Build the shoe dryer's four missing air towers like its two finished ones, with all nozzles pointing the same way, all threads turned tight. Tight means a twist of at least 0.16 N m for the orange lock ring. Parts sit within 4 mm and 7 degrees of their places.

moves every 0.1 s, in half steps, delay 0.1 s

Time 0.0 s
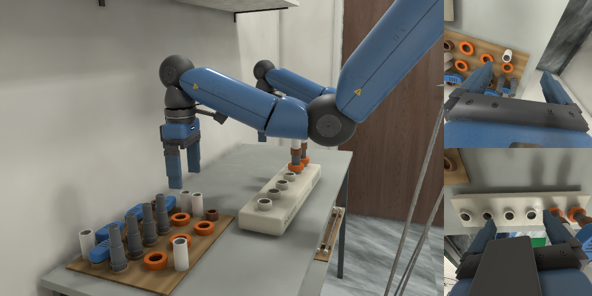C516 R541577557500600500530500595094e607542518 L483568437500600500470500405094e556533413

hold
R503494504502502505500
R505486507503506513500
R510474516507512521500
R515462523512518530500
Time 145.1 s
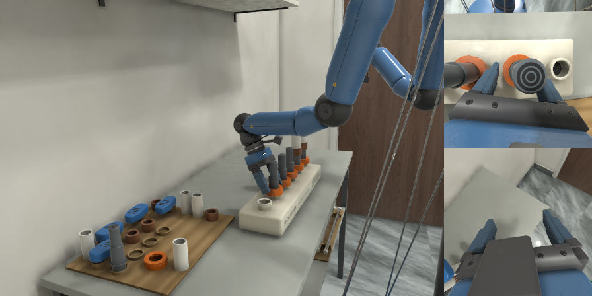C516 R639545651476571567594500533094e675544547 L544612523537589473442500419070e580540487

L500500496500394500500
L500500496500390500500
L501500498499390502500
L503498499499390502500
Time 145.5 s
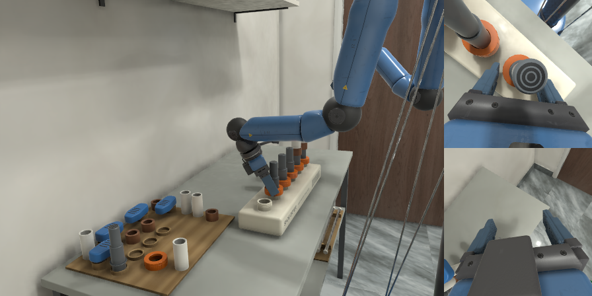C516 R638545651476571567594500533094e675544547 L543612522546589503507500400070e583542479

L503498499500390500500
L503500499500392500500
L503500499500392500500
L503500499500392500500
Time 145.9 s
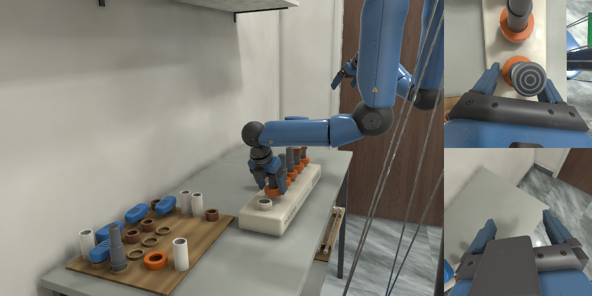C516 R639545651476571567594500533094e675544547 L544611522524589538585500447070e599544469

L503500499500396500500
L503500499500402500500
L503500499502412501500
L502500501502424501500
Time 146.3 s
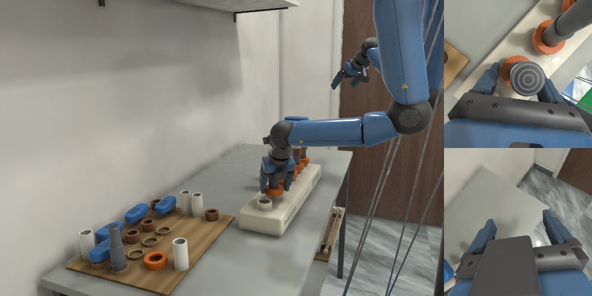C516 R639545651476571567594500533094e675544547 L544611522491589544598500521070e617541460

L499500502500432500500
L499500502500446500485
L500500500502472501500
hold
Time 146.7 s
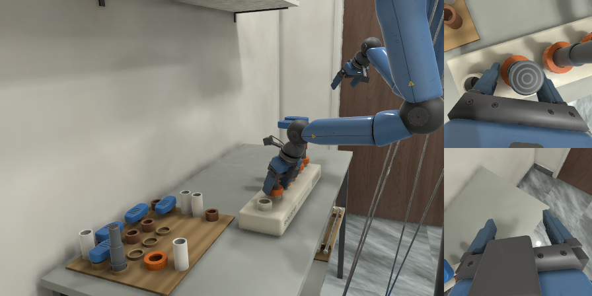C516 R639545651476571567594500533094e675544547 L544611522472589536579500561068e620539451

hold
hold
hold
L502500501498514499500
L502500501498540499500
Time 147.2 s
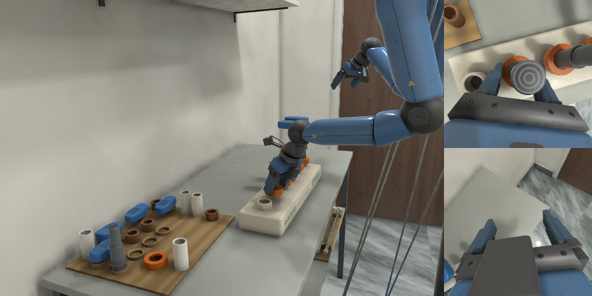C516 R639545651477571567594500533094e675544547 L544611522471589536578500562058e620539451

L500500500500560500500
L500500500500568500500
L500500500498580499500
L500500500498592499500
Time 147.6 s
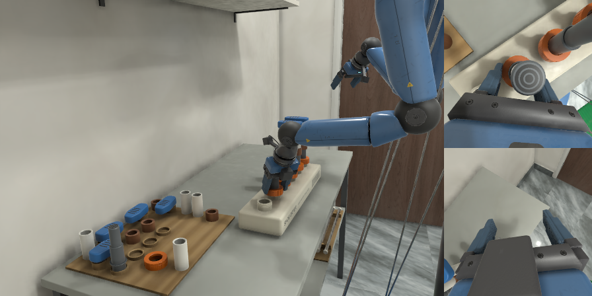C516 R639544651477571567594500533094e675544547 L544611522484589543594500533058e619541458

L499500502500600500500
L499500502500606500500
L499500502500608500500
L496500503500610500500
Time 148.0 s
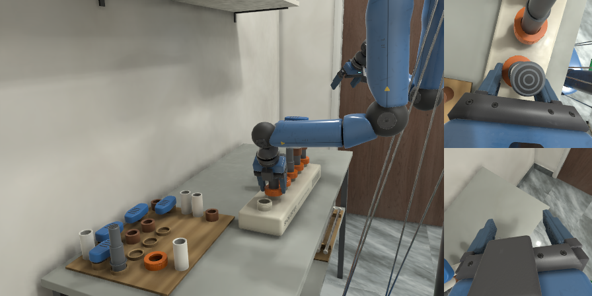C516 R639544651476571567594500533094e675544547 L544612522516589542593500464058e604544467

L498500504500610500500
L498500504500610500500
L498500504500610500500
L498500504500610500500
